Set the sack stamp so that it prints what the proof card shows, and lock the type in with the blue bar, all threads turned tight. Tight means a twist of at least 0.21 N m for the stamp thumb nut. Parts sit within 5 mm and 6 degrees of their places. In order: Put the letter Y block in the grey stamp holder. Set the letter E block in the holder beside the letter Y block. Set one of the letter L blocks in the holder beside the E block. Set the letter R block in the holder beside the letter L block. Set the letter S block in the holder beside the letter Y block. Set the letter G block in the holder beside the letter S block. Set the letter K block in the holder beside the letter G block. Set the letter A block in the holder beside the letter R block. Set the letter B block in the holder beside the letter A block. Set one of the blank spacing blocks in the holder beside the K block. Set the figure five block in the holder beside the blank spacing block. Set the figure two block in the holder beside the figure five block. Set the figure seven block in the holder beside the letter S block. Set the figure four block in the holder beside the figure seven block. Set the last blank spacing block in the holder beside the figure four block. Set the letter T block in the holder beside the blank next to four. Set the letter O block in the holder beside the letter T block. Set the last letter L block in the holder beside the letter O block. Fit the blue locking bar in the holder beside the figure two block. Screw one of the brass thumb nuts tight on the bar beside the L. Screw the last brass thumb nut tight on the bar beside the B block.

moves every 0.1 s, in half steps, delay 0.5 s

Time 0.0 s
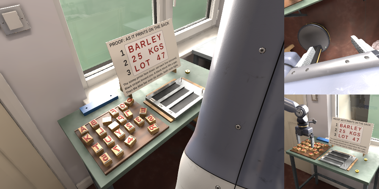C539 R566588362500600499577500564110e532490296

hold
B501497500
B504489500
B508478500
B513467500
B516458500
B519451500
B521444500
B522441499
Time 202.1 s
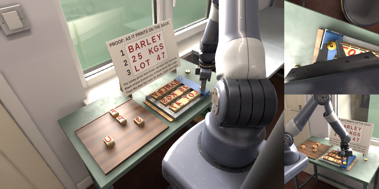C539 R565645434500600500463500407026e561510396

R500500500500502500513
hold
hold
hold
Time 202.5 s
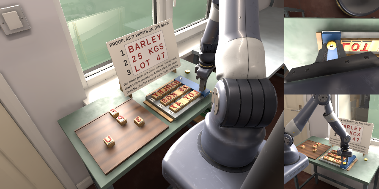C539 R565645434500600500445500416027e561510396

hold
hold
R501476498500498500500
R499458502501492498500
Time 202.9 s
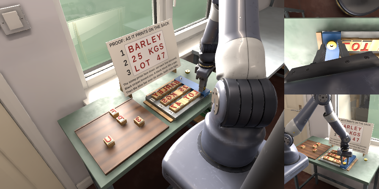C539 R565645434500600500445500417040e561511396

R498464515501468498500
R494480529500442500500
R495490544500416500500
R493492551500398500500
R490496555500390500500
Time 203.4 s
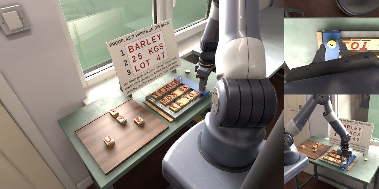C539 R565642434500600500445500416040e561509395

R490498555500390500500
R493498554500392500500
R492498556501390498500
R492498556501388498500
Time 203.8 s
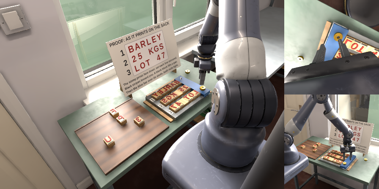C539 R564638442500600500492500400040e560508394

R492498556500388500500
R493502554500388500500
R491508553502390501500
R490516555502392501500
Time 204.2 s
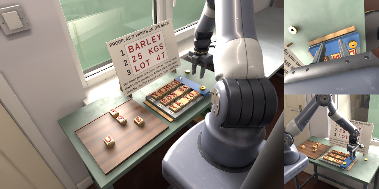C539 R563637454500600500567500426040e559513399

R492524556500396500500
R493528554501416498500
R493526554503442499500
R493520547502470501500
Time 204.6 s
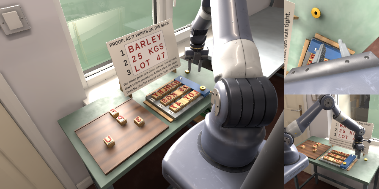C539 R561638466500600500600500500040e558520404

R494514534500490500500
R496508519
hold
hold
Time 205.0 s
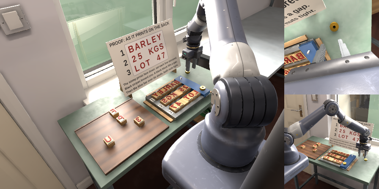C539 R559643478500600499578500563040e557530411

hold
hold
hold
hold
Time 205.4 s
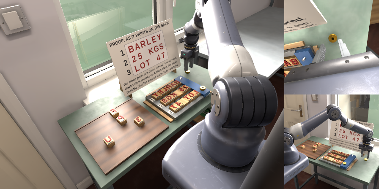C539 R558646485500600499572501570040e556539416

R502496497
hold
R501498498
hold
R500500500
R498506508
R497516517
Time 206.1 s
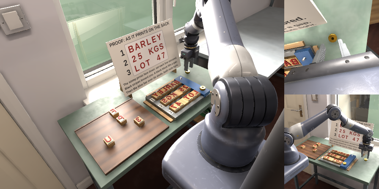C539 R558646485500600499572501569040e556539415

R497522512
R500524504
R501522498503500499500
R501518498
R499510497
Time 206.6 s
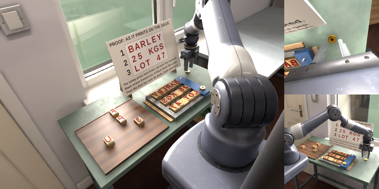C539 R558648487500600499572501569040e556542417

R498504499
hold
hold
R501498498500500500475
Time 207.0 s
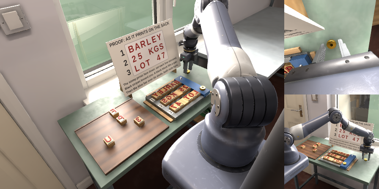C539 R558652487500600500572500569040e556545418

hold
hold
hold
hold
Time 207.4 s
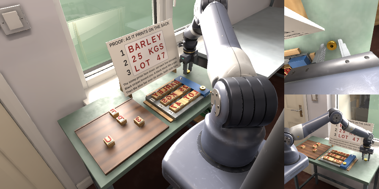C539 R558654487500600500572500569040e556546418

hold
R501472498
R499444497500498500500
R499428495500492500500
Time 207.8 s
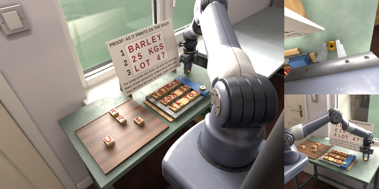C539 R558654487500600500572500569027e556546418

R494432487500480500500
R488452474500454500500
R480472460500426500500
R476486451500408500500
R474492447500400500500
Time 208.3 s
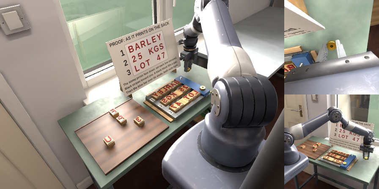C539 R558648488500600500572500570027e556542417

R472496446498400499500
R474498447500400500500
R474498447500398500500
R474500447501400498500
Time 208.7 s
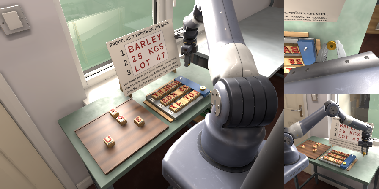C539 R554638481500600500537500593027e554529411

R472506449501400498500
R476512451500404500500
R481512461499426502500
R488508474500450500500
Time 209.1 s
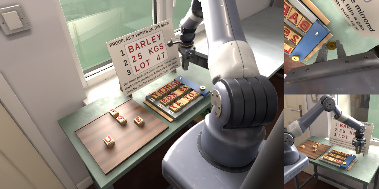C539 R549637470500600500463500593027e551521406

R494504487500474500500
hold
hold
R501498498
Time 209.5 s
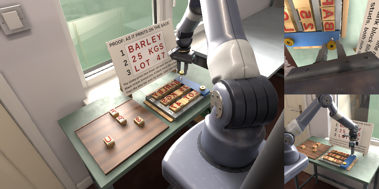C539 R544639460500600500414500552027e548518403

R502498501
R506500510
R508504519501500498500
R507508516
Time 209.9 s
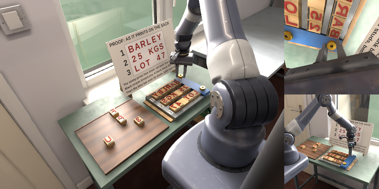C539 R542640457500600500405500530027e547517402

R504508509
R502506504500500500500
R502506501
hold
R502502501
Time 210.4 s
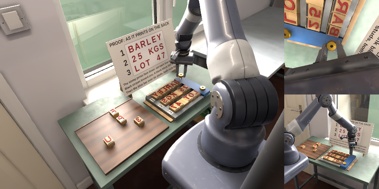C539 R543641459500600500405500530027e547518403

R502502501
R502500501
R501500498
hold
